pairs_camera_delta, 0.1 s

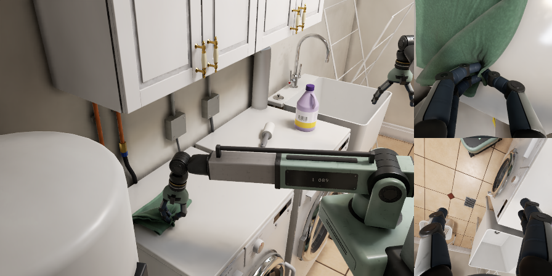R 777 -152 1530, 1 86 50, -97 -11 21, 126, tips 0 -75 146, 12 74 147, -12 74 147. L -124 285 1311, -16 83 53, 95 27 -13, 0, tips 0 5 145, 12 -11 144, -12 -10 146. Camera 931, -1 -87 -50

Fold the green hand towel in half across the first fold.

R: position x=+0 y=+0 z=+0 | L: position x=+1 y=+1 z=+1 rotation rx=+0.0 ry=+0.2 rz=-0.2 grip=+1 thumb thumb_x=+0 thumb_y=-29 thumb_z=-20 index index_x=+0 index_y=+19 index_z=-9 middle middle_x=+0 middle_y=+26 middle_z=-13
